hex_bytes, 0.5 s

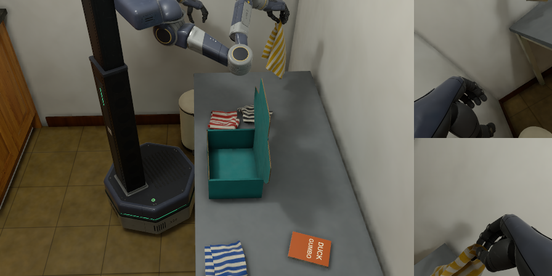R 308 894 1679, 32 94 13, 88 -34 34, 0, tips 16 44 122, 21 58 125, 4 58 124, -13 55 122, -28 57 109. L -53 1102 2066, 13 99 1, -99 14 -5, 43, tips 15 -18 124, 21 -76 125, 4 -76 125, -12 -76 122, -27 -78 109. Base. Camera 2044, 0 69 72, 100 0 0

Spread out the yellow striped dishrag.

800800800800800800FE98008008008008008008008008008008008008008008008008008008008008008E1800800800800800800800800800800800800800800800800800800
